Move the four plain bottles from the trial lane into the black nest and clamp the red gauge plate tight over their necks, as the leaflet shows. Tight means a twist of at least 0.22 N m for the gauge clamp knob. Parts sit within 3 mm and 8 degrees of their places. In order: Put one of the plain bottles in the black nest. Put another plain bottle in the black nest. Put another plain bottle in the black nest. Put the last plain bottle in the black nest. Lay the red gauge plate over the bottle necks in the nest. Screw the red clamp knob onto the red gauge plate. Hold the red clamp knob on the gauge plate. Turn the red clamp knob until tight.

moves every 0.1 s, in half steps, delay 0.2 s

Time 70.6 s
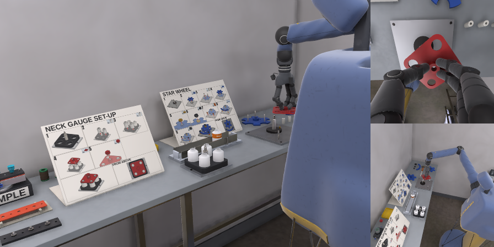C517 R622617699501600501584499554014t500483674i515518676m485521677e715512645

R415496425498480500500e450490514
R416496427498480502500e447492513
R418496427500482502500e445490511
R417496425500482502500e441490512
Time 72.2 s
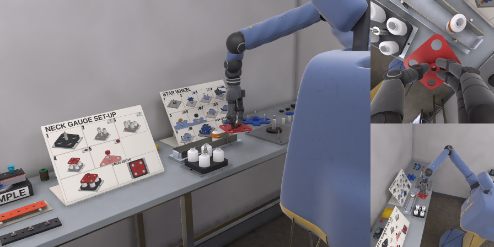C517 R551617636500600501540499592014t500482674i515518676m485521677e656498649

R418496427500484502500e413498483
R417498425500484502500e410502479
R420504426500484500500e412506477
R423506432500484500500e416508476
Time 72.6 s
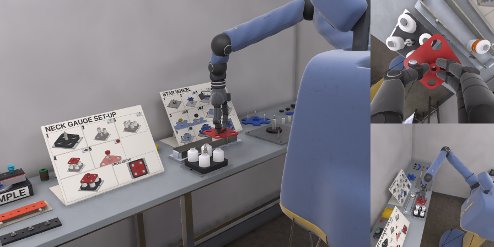C517 R533617620500600501527499596014t500482674i515518676m485521677e636496645

R442514446500484500500e433512483
R465516466498488502500e460514492
R484510483498494502500
hold
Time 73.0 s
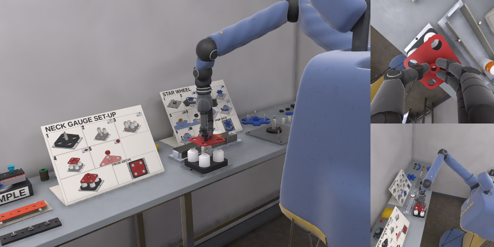C517 R519620608501600501515499599014t500482674i515518676m485521677e617497639

hold
hold
R499498496
R499502496502496500500
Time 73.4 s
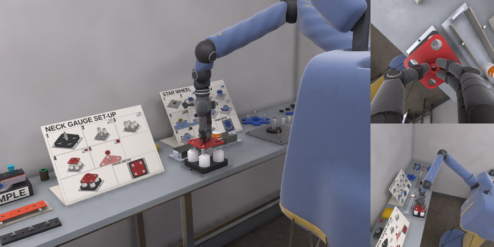C517 R518621607500600500514500599014t500482674i515518676m485521677e615498639

R499506496504494499500
R497508495505492497500
R497508495505494497500
R499508494
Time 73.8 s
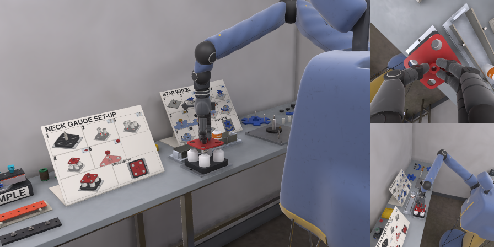C517 R518623607500600502511498599014t500482674i515518676m485521677e614498639

R502508498
R502508498
R500508498
R497508496
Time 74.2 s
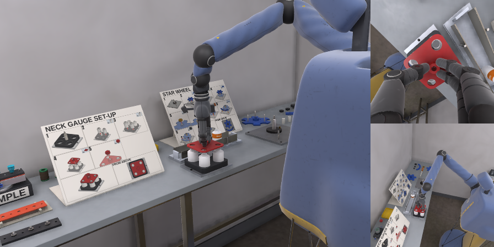C517 R518625606502600503509497600014t500482674i515518676m485521677e612498638

R497508496
R500508498
R500508498i500488496m500478491
R500508498
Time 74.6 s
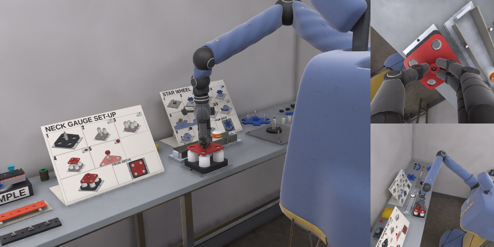C517 R517628606502600503509497600014t500482674i515518676m485521677e611500638

R499508496
R499506496
hold
hold
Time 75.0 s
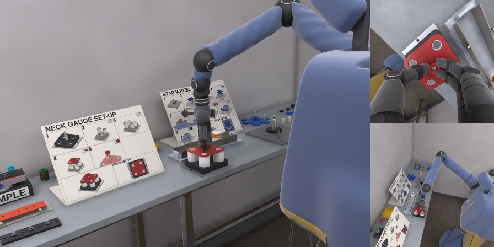C517 R517630606502600503509497600014t500483674i515518676m485521677e610501639

R500500498t500514494i500491497m500485494
R500502498t500504498i500497499m500495498
R500500498t500499500i500501500m500501500
R500494498t500498500i500502500m500502500
R500470498t500497500i500503500m500503500
